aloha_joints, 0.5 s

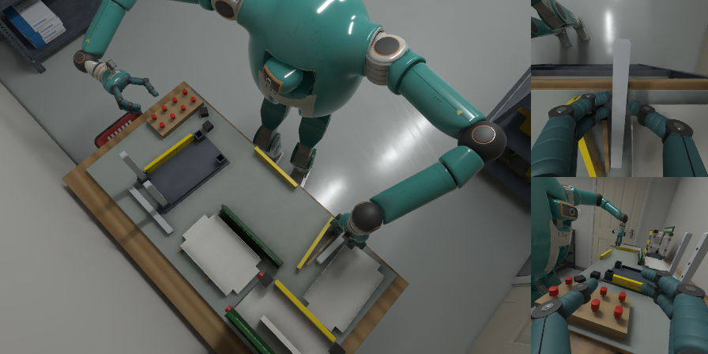R joints 11 85 -18 82 -7 85 147, 368 -374 122, 11 99 -8, 97 -9 23, 60, tips 0 -39 145, 12 38 147, -12 38 147. L joints 100 84 -102 105 -80 67 107, 446 356 29, -1 0 -100, 35 94 0, 26, tips 0 22 145, 12 -21 146, -12 -22 147. Torso joints 470. Base. Camera 740 220 1092, -31 -14 -94, -45 89 1
[1.747, 1.462, -1.782, 1.828, -1.394, 1.172, 1.876, 0.21, 0.000, 0.022, 0.145, 0.012, -0.021, 0.146, -0.012, -0.022, 0.147, 0.185, 1.476, -0.310, 1.435, -0.121, 1.491, 2.565, 0.47, 0.000, -0.039, 0.145, 0.012, 0.038, 0.147, -0.012, 0.038, 0.147, 0.470, 0.000, 0.000, 0.000]

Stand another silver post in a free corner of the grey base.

[1.744, 1.461, -1.781, 1.828, -1.395, 1.168, 1.866, 0.08, 0.000, 0.011, 0.142, 0.012, -0.012, 0.144, -0.012, -0.012, 0.145, 0.186, 1.476, -0.310, 1.436, -0.121, 1.490, 2.566, 0.48, 0.000, -0.039, 0.145, 0.012, 0.039, 0.147, -0.012, 0.038, 0.147, 0.470, 0.000, 0.000, 0.000]
